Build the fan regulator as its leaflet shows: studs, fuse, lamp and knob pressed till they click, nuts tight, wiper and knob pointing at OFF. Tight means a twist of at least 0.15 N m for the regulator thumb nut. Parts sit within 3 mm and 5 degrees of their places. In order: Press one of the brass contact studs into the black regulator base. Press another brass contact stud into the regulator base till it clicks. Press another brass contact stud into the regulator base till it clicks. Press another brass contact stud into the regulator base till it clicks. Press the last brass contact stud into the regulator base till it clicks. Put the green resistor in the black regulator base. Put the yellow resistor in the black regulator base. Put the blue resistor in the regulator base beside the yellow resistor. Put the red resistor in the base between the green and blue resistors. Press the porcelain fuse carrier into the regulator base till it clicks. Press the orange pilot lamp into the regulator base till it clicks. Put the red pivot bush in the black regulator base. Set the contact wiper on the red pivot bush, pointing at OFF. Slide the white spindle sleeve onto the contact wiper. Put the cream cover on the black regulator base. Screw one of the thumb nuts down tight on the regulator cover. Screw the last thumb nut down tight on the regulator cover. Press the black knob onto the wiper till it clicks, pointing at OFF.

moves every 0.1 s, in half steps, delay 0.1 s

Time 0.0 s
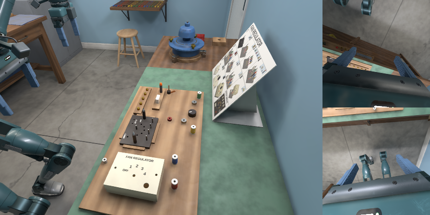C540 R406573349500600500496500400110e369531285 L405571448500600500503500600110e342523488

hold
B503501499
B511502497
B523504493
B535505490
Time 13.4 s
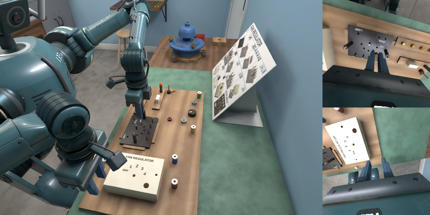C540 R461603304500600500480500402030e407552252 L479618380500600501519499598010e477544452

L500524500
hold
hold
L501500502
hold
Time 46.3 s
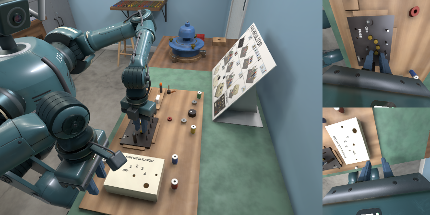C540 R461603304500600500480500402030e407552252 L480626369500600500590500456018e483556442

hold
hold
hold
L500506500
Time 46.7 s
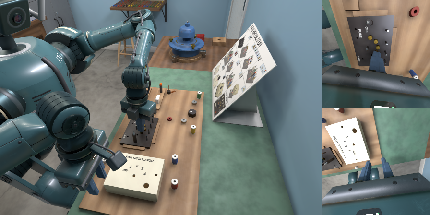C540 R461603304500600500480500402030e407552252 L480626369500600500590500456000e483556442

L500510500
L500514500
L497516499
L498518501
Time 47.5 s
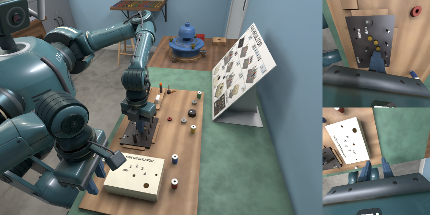C540 R460603304500600500480500402030e407552252 L480628369501600499590499456000e483557442

L498538501
L498526501
L498510501
L498500501
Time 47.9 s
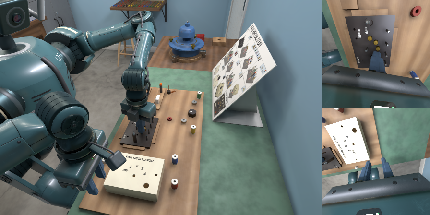C540 R461603304500600500480500402030e407553252 L480628369501600500590499456000e483557442

L500492500e498490501
hold
L499496498
hold
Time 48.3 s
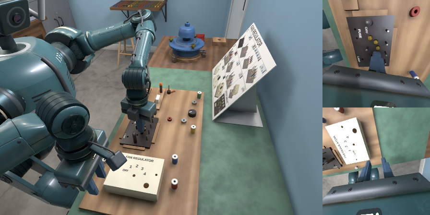C540 R461603304500600500480500402030e407552252 L480627369500600500590500456000e483556442

hold
L500496500
L501490502
L501478504
L499466509500504500526
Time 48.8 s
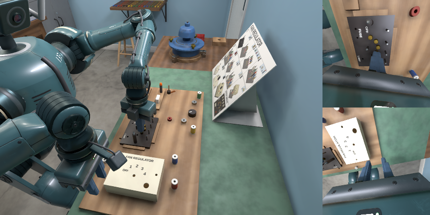C540 R461603304500600500480500402030e407552252 L480626369500600500590500456000e483555442

L496452527500514500500
L493446549500526500500
L489454575500536500500e478484575
L484470594500544500500e472494593
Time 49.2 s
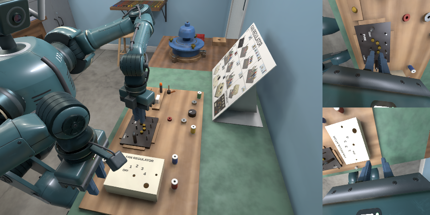C540 R461603304500600500480500402030e407552252 L479617374500600500585500447017e481552449

L483494600499548498500e468512601
L484516598501546497500e466526595
L486540578502538499500e472532575
L489554556501528502500
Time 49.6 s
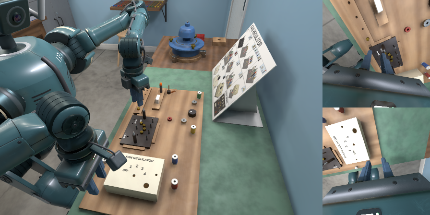C540 R461603304500600500480500402030e407552252 L475614392500600499565499424026e474554470

L495552529501516502500
L499542511
L500524500
hold
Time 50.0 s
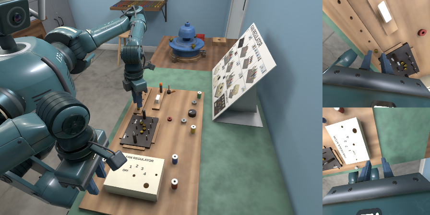C540 R461603304500600500480500402030e407552252 L474625402499600500551500414026e472560477

L500500500
hold
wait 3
L500508500
L498518501
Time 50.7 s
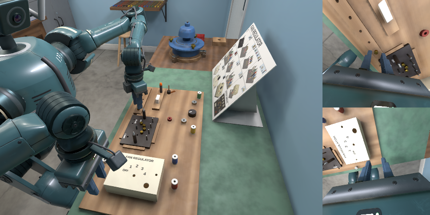C540 R461603304500600500480500402030e407552252 L474626402499600500551500414026e472561477

L498522501
L498520501
L500512500
hold
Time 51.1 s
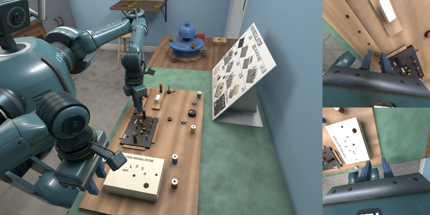C540 R461603304500600500480500402030e407552252 L473630402499600500551500414026e472563477

hold
L500500500500498500474
hold
hold
hold
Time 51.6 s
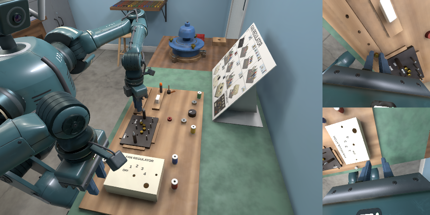C540 R461603304500600500480500402030e407552252 L473630402499600500552500415016e473563477

hold
hold
L500498500
L500484500
L501466497
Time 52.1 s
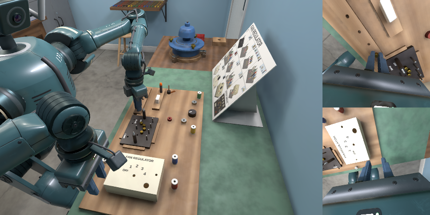C540 R461603304500600500480500402030e407552252 L473630402499600500552500415010e473563477

L501446491
L501436477e503462478
L503452444e522462444
L505478412e538474412
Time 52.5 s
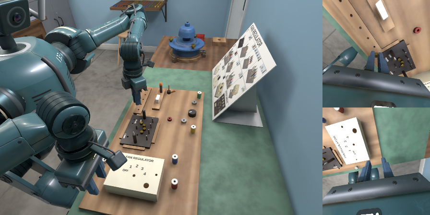C540 R461603304500600500480500402030e407552252 L474618399500600500552500415010e472558475

L505502395500502500500e542486396
L505512395
L505520406
L505524420
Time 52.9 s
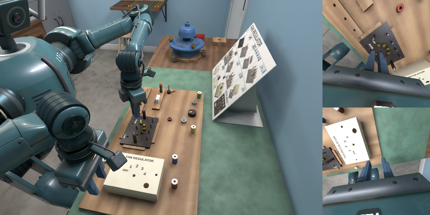C540 R461603304500600500480500402030e407552252 L475619377500600501551501414010e480554454

L503528444
L502526468
L502516487
hold
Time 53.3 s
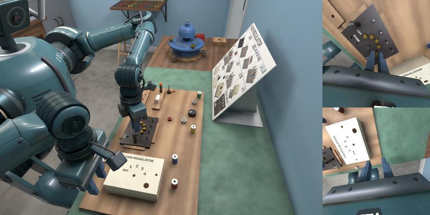C540 R461603304500600500480500402030e407552252 L476624367500600500551500414010e483557441

L500500500
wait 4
L500508500
L500514500
L498518501
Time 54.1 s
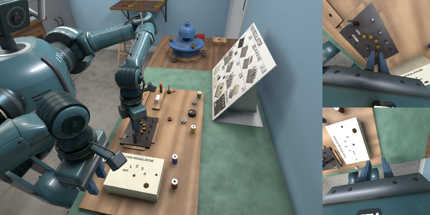C540 R461603304500600500480500402030e407552252 L476625367500600500551500414010e484558440

L498518501
L500514500
L500510500
L500510500
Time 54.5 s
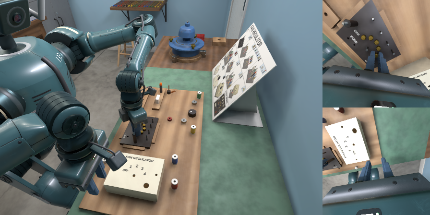C540 R461603304500600500480500402030e407552252 L476628367500600500551500414010e484560440

L500512500e499498498
L500512500
L500514500
L500518500
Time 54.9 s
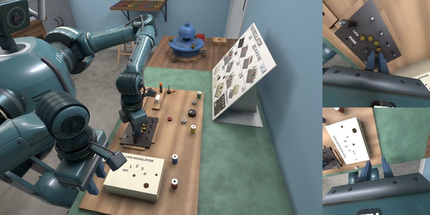C540 R461603304500600500480500402030e407552252 L476630367500600500551500414010e484560440

L500524500
L500526500
hold
L500516500
L500506500
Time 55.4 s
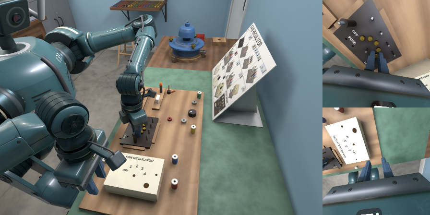C540 R461603304500600500480500402030e407552252 L476630366501600500551499414010e484560439

L500500500
L500496500
hold
hold
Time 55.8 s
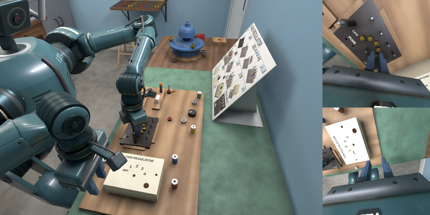C540 R461603304500600500480500402030e407553252 L476630366500600500551500414010e484560439

hold
hold
L500502500500500500510
L500502500500500500507
hold
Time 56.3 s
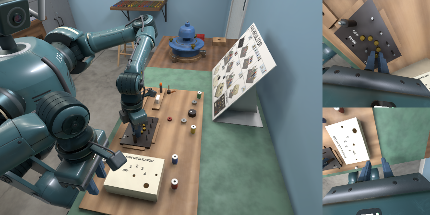C540 R461603304500600500480500402030e407552252 L476630366500600500551500414011e484560440

hold
L500498500
L501486502
L501476502
L500480500
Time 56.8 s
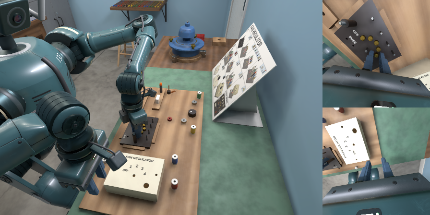C540 R461603304500600500480500402030e407552252 L476630367500600500551500414017e484560440

hold
hold
L500500500500500500483
hold
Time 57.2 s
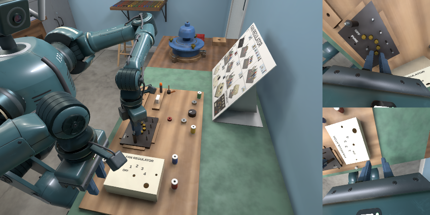C540 R461603304500600500480500402030e407552252 L476626367500600500551500414017e484558440

hold
hold
hold
L500506500
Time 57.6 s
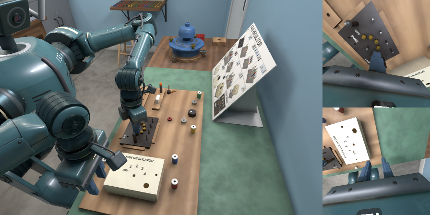C540 R461603304500600500480500402030e407552252 L476626367500600500551500414000e484558440

L500512500
L500514500
L500514500
L500520500
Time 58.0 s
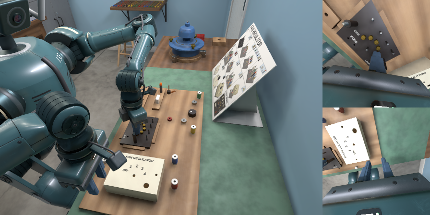C540 R461603304500600500480500402030e407552252 L476628367500600500551500414000e484559440

L500526500
L500534500
L500540500
L500540500
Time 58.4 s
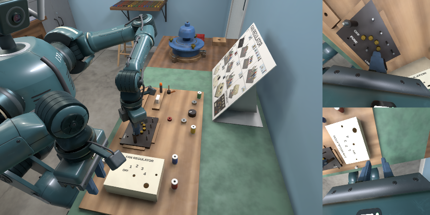C540 R460603304500600500480500402030e407552252 L476628367501600500551499414000e484560440

hold
L500526500
L500512500e499498498
L500502500
L500494500
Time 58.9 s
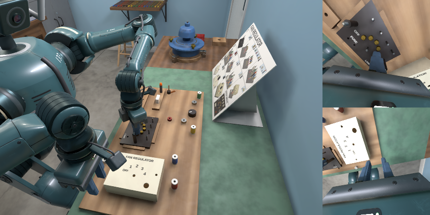C540 R461603304500600500480500402030e407553252 L476628367500600500551500414000e484559440

L500492500
hold
hold
hold
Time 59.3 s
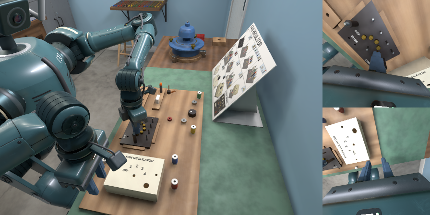C540 R461603304500600500480500402030e407553252 L476627367500600500551500414000e484558440

L500496500
L500490500
L500480500
L505470503500500500532
L523466518
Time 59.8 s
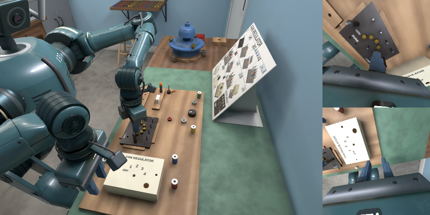C540 R461603304500600500480500402030e407552252 L476626367500600500551500414000e483557440

L543470536
L562478553
L574488564e489500563
L579494569
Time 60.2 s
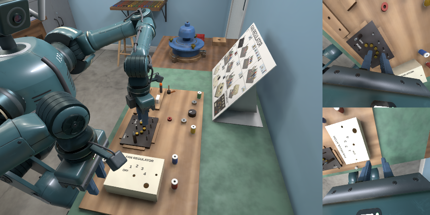C540 R461603304500600500480500402030e407552252 L484618374500600500551500414029e482556449

L579496569501498497500
L579500569
L581502568
L581504566e490510533
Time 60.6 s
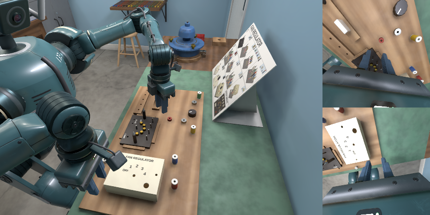C540 R461603304500600500480500402030e407552252 L500617388500600500552500415032e479558461

L579504567e490506527
L579502567
L579504569
L579508569
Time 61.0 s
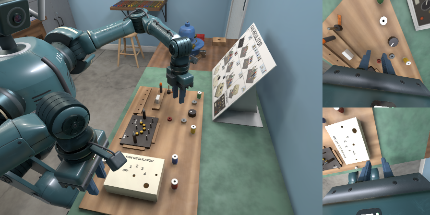C540 R461603304500600500480500402030e407553252 L518618403500600500552500415032e477560466

L579510567
L572512560
L561514551e507506489
L544516538
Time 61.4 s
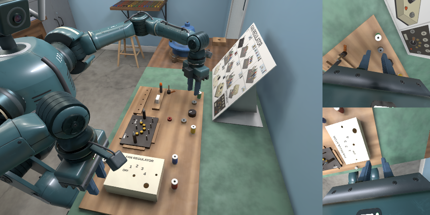C540 R461603304500600500480500402030e407552252 L534619417500600500552500415032e478564467

L530514526
L514510512
L505504503
hold
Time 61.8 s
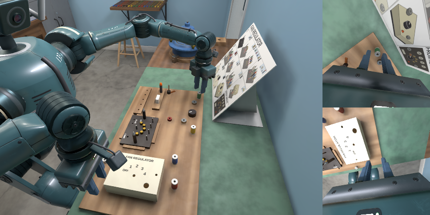C540 R461603304500600500480500402030e407552252 L541622423500600500552500415032e479565466

hold
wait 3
L501512496
L499522492500502500500
L498530492
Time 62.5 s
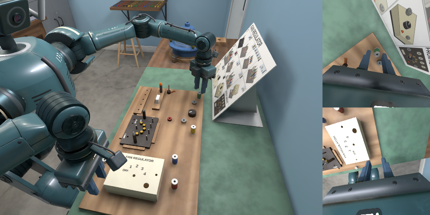C540 R461603304500600500480500402030e407552252 L541622423500600500552500415032e479566466

L499526496
L500518500
hold
hold
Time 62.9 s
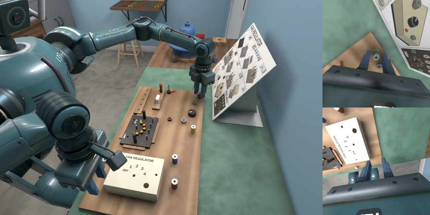C540 R461603304500600500480500402030e407552252 L541628422500600500551500414032e479568465

L500498500500500500482
hold
L500500500
hold
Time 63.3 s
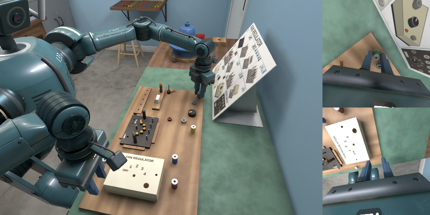C540 R461603304500600500480500402030e407552252 L541628422500600500551500414020e479568465

L500498500
L500488500
L500472500
L492452494
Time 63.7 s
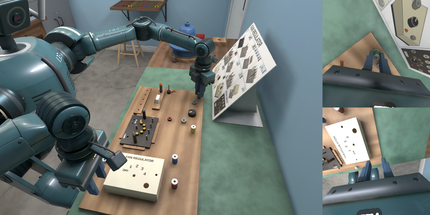C540 R461603304500600500480500402030e407552252 L541627422500600500551500414017e479568465

L480440485
L458444468e492466507
L438456453e490470509
L427470444e490476509
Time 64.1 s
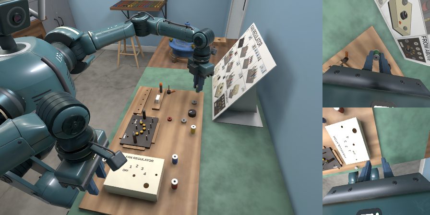C540 R461603304500600500480500402030e407552252 L538617420500600500551500414017e478562466

L424482441e493482504
L421490440
L419496440
L421500440
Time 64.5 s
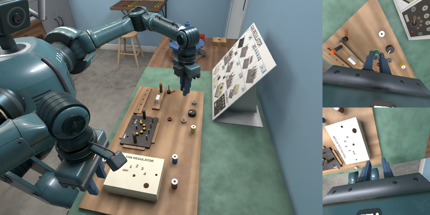C540 R461603304500600500480500402030e407552252 L520612406501600500551500414017e477558467

L421506440
L422510441499500503500e507490477
L424514443e509488470
L433516448
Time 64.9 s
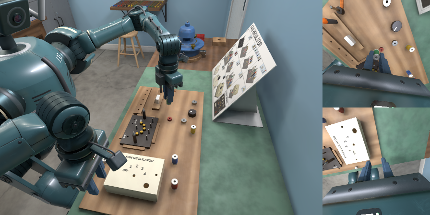C540 R461603304500600500480500402030e407552252 L503613393501600500551500414017e478557464

L441518454
L458518468
L472518480
L487512492
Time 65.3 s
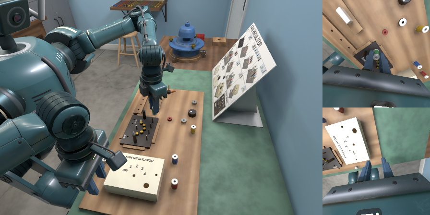C540 R461603304500600500480500402030e407552252 L491617384500600500551500414017e480556458

hold
hold
hold
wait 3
L501504497
